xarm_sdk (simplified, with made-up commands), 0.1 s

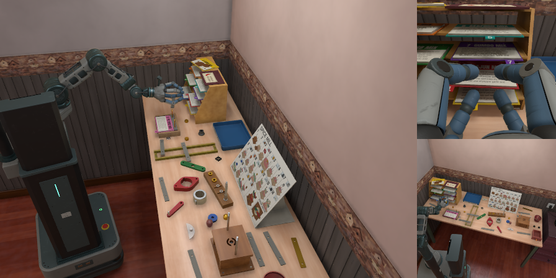R 120 -772 160, -21 -96 -17, -67 27 -69, 38, tips 0 -28 157, 28 0 158, 0 29 157, -29 0 157. Base. Camera -1553 -171 1184, 72 -34 -61, -42 -91 1
arm.set_servo_cartesian([120.4, -772.1, 160.0, -103.6, -44.9, 177.2])
arm.set_gripper_position(201)
arm.move_thumb(0.0, -28.2, 157.3)
arm.move_index(28.5, 0.0, 157.5)
arm.move_middle(0.0, 28.7, 157.2)
arm.move_ring(-28.6, 0.0, 157.0)
base.move(0.0, 0.0, 0.0)

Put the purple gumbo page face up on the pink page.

arm.set_servo_cartesian([114.8, -796.9, 159.9, -105.7, -44.5, 178.7])
arm.set_gripper_position(202)
arm.move_thumb(0.0, -28.1, 157.3)
arm.move_index(28.4, 0.0, 157.6)
arm.move_middle(0.0, 29.3, 157.5)
arm.move_ring(-29.2, 0.0, 157.0)
base.move(-0.2, 0.0, 0.0)
